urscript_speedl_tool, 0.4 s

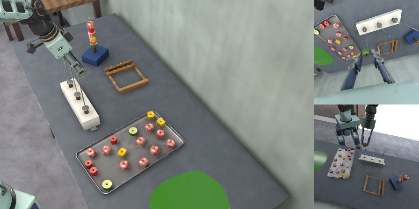R -271 755 877, 33 93 17, -50 1 87, 33. Base. Camera 1042, 0 73 68, 100 -1 0

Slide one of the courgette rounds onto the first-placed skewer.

speedl(in_tool([-0.002, 0.015, 0.002, -0.01, 0.00, -0.02]), a=5)
rq_move(200)
set_base([0.000, 0.000, 0.000])
